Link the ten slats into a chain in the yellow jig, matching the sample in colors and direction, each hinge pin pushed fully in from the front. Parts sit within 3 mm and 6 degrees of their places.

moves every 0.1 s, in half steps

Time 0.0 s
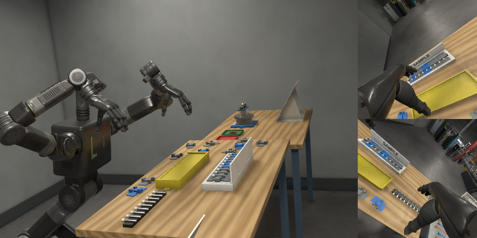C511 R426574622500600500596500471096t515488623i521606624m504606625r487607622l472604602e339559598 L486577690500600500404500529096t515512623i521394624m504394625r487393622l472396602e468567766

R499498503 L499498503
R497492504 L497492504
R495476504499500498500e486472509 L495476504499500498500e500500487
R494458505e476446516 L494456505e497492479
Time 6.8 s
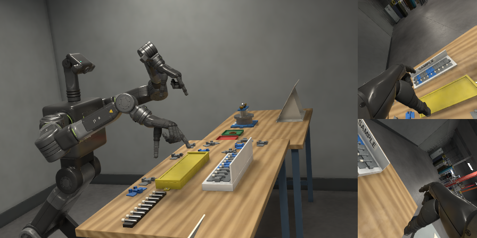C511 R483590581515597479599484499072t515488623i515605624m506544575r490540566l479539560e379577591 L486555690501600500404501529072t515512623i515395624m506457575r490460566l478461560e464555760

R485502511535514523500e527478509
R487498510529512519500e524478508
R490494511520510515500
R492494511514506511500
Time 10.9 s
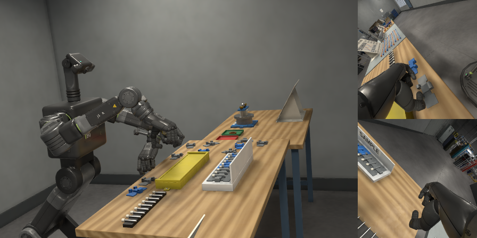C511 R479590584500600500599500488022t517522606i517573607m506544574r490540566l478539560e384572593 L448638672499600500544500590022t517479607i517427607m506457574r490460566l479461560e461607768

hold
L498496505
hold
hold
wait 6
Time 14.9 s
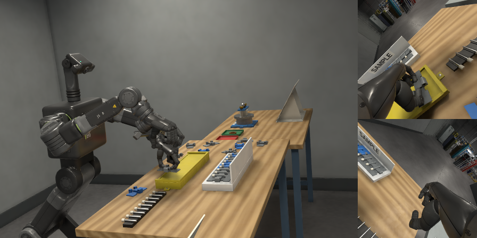C511 R479590584500600500599500488022t517522606i517573607m506544574r490540566l478539560e384572593 L474632658499600500412499547008t518470607i519438608m506456563r490458556l478458552e459601747

L511514499e501478484
L502508504500494500500e502488495
hold
hold
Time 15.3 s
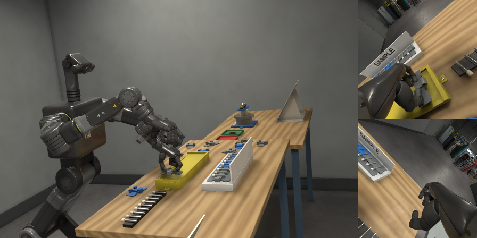C511 R479590584500600500599500488022t517522606i517573607m506544574r490540566l478539560e384572593 L476635657500600500406500535009t518470607i519438608m506455563r490457556l478458551e459598745

hold
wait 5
L498506505496502497500
L497516508496502495500
L497520508496502495500
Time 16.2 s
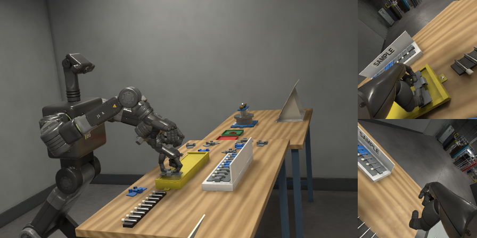C511 R479590584500600500599500488022t517522606i517573607m506544574r490540566l478539560e384572593 L476636658501600499406501535009t518470607i519438608m506455563r490457556l478458551e459599747

L500514504
L503508501
L504504500
L501502497
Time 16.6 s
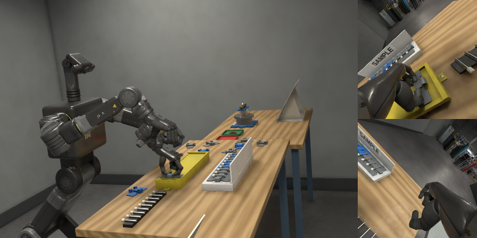C511 R479590584500600500599500488022t517522606i517573607m506544574r490540566l478539560e384572593 L477639658503600498407503536009t518470607i519438608m506455563r490457556l478458551e459601747

L499504498
L497502495501500502500e498492487
L497500488502500504500e499484485
L495498485500502504500e500478482
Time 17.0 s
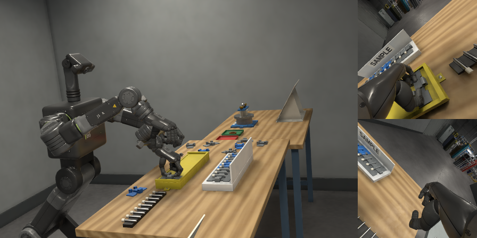C511 R479590584500600500599500488022t517522606i517573607m506544574r490540566l478539560e384572593 L476640656501600499407502536009t518470607i519438608m506455563r490457556l478458551e459599746

L494498487501502506500t500495498i501507497e499480485
L497498493502502504500t500498499i500502499e499484489
L498500496501502502500t500501500i500499500e501484493
Li500498500e503482496
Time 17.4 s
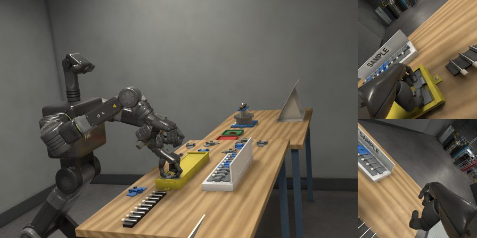C511 R479590584500600500599500488022t517522606i517573607m506544574r490540566l478539560e384572593 L475640654499600499407499537009t518470607i518438608m506455563r490457556l478458551e459596744

L502498499t500502500i500498500
Lt500503500i500497500
Lt499506501i499494500m500501502r500501501l500501501
L499498503m500501505r500501502l500502504
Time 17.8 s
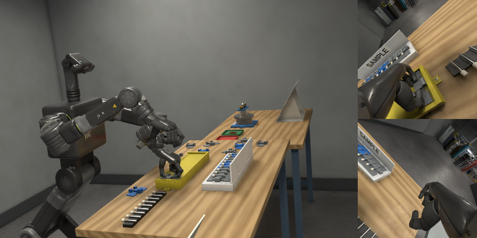C511 R479590584500600500599500488022t517522606i517573607m506544574r490540566l478539560e384572593 L476640654499600499407499537015t517474607i518434608m506455563r490457556l478459552e459594743

Lt500504499i499496500m500502507r500502506l500501503
Lt500502499m500501507r500501504l501502503
L497484504t499502499i499498500m500500506r500501506l501501504e505478497
L499460503t500499500r500501505l501501504e510450497
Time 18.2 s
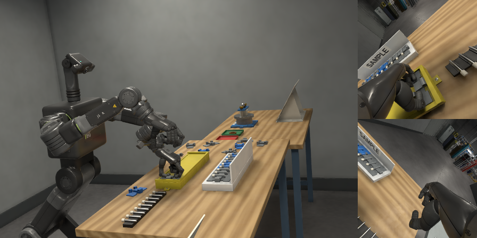C511 R479590584500600500599500488022t517522606i517573607m506544574r490540566l478539560e384572593 L475640654498600499407499537020t517478606i517430608m506457572r490459562l479461556e460593744

L501436521500510500500t499501500i499497500r500501503l500499503e519444522
L501426557500524500500t500501500m500500501r500500502l500500502e530458568
L502440597500540500500e536476613
L503468623500550500500e531492645
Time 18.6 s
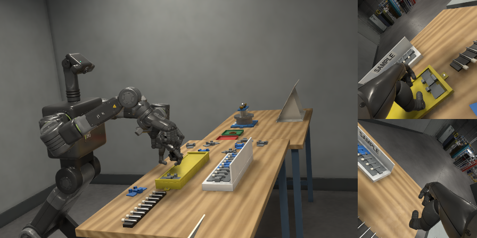C511 R479590584500600500599500488022t517522606i517573607m506544574r490540566l478539560e384572593 L476627663499600500414499551022t516479606i516427608m506457574r490460566l478461560e465584756

L504490638500558500500e517502667
L504498642501560502500e500506673
L502498639501562502500e484500665
L500500640500562500500
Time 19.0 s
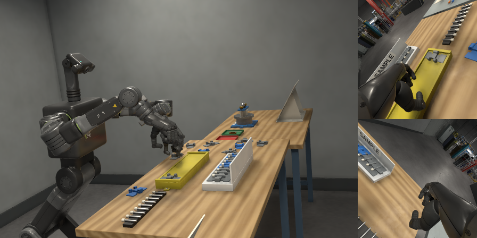C511 R480590584500600500599500488022t517522606i517573607m506544574r490540566l478539560e384572593 L477626691499600501441499581022t516479606i516427608m506457574r490460566l478461560e466584790

L501498641500562500500
L503498641500560500500
L506498643501560502500
L505500641499560503500
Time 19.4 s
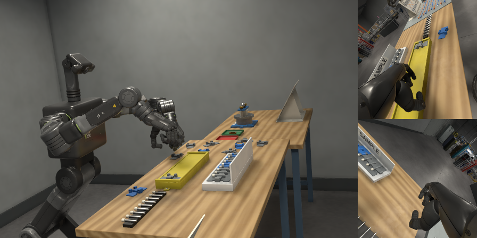C511 R479590584500600500599500488022t517522606i517573607m506544574r490540566l478539560e384572593 L478626719500600501479499598022t516479606i516427608m506457574r490460566l478461560e456584818

L505498641498562501500
L505500640498562501500
L504506638500560500500
L503520636501558502500e458496542
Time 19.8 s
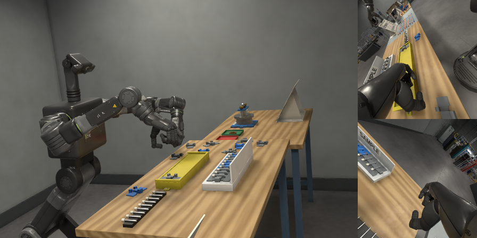C511 R479590584500600500599500488022t517522606i517573607m506544574r490540566l478539560e384572593 L479627747501600500521500598022t516479606i516427608m506457574r490460566l478461560e444584833

L502538610501548502500
L502556570501532502500
L500556533501516502500
L499536512
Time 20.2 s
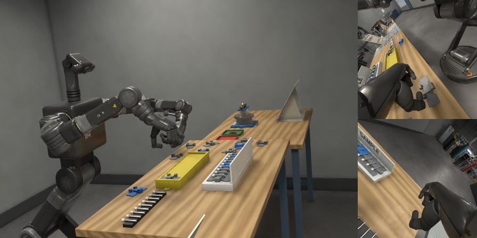C511 R479590585500600500599500488022t517522606i517573607m506544574r490540566l478539560e384572593 L480636762500600500543500590022t516479606i516427608m506457574r490460566l478461560e440586837

L499514503
hold
hold
hold
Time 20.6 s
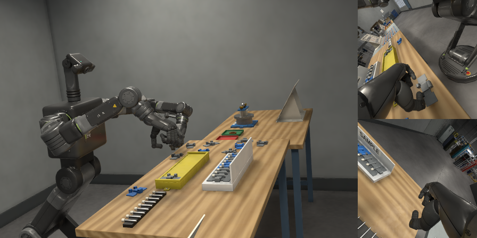C511 R479590584500600500599500488022t517522606i517573607m506544574r490540566l478539560e384572593 L480638763500600500544500590022t516479606i516427608m506457574r490460566l478461560e440586837

hold
hold
hold
L497498499
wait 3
L496520500499500498500
L496540500
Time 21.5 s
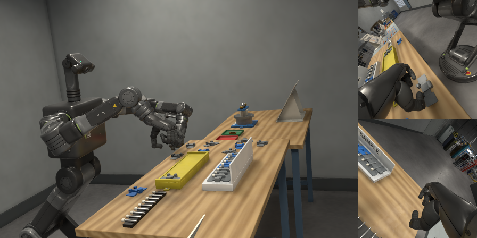C511 R479590584500600500599500488022t517522606i517573607m506544574r490540566l478539560e384572593 L480639762500600500544500590022t516479606i516427608m506457574r490460566l478461560e440587837

L496548500
L498540501t500497500i500503500
L498526501t501495500i501505500
L498514501i501505500
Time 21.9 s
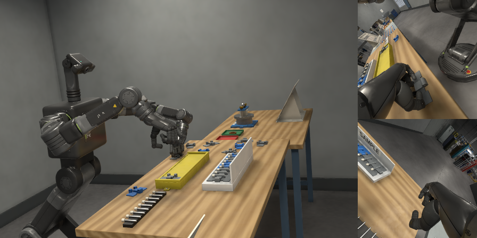C511 R480590584500600500599500488022t517522606i517573607m506544574r490540566l478539560e384572593 L479648762500600500544500590019t517477606i517430608m506457574r490460566l478461560e439589836

Li501505500
Li500505501
Lt500499500i500504501
Lt500498500i500504501
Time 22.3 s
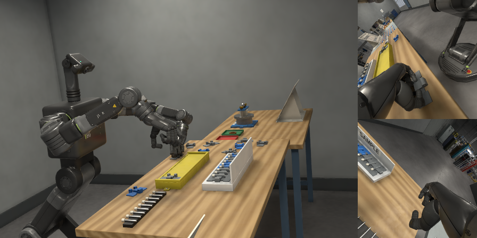C511 R479590584500600500599500488022t517522606i517573607m506544574r490540566l478539560e384572593 L479648762500600500544500590013t517474606i518435607m506457574r490460566l478461560e439590836

Lt500496500i500505500
Lt500501500
Li501505501
Lt500498499i500501499
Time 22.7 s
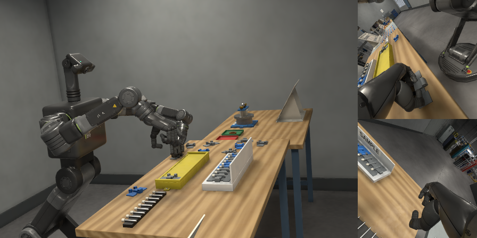C511 R479590584500600500599500488022t517522606i517573607m506544574r490540566l478539560e384572593 L479648762500600500544500590011t517474606i518440607m506457574r490460566l478461560e439590836

Lt501493498i501502498m500500498r500500498l501499498
L498488501t501490497i501504497m500500497r500500497
L497464499500498500500i501506497m500500497l501500497
L498434481500490500500i501509497m500500497r500500497l501500497
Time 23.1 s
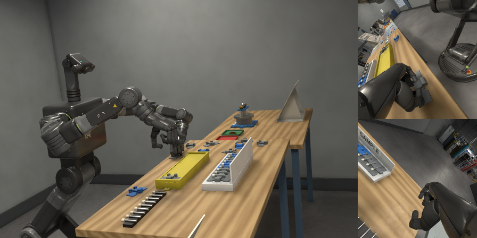C511 R480590585500600500599500488022t517522606i517573607m506544574r490540566l478539560e384572593 L479646762500600500543500590008t518470606i518438607m506457571r490460563l479461558e439589836

L498414454500476500500m500500497r500500497e508472498
L497422419502460499500m500500497r500500497l500500498
L500452389502446499500m500500497r500500497l500500498
L499482372500436500500
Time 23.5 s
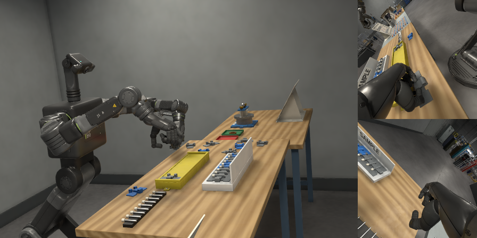C511 R479590585500600500599500488022t517522606i517573607m506544574r490540566l478539560e384572593 L479633751501600501525499597008t518470607i518438608m506456568r490460560l479461555e443585833

L500494365498432501500m500500497r500499497l500499498
L498498366497432499500
L497498364499432498500
L497498364499432498500i502509495m500499498r499499499l500499499e566502389
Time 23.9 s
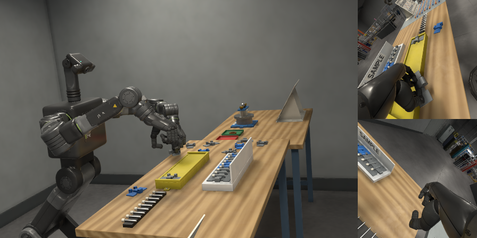C511 R480590584500600500599500488022t517522606i517573607m506544574r490540566l478539560e384572593 L479632721499600501473499596008t518470607i518438608m506456565r490459557l479460552e455587819

L499498363499430498500
L499498363499430498500
L499500363499430498500t499493497m500499499r500499499l500499499
L500500365499430498500
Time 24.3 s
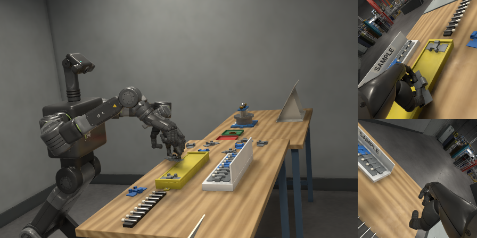C511 R479590584500600500599500488022t517522606i517573607m506544574r490540566l478539560e384572593 L479632693499600501432499573009t518470607i518438608m506455563r490458557l478458552e466588790

L500500369501432497500e509502319
L499504385501440497500e493498337
L498512412501454497500e484502373
L498518450499470498500
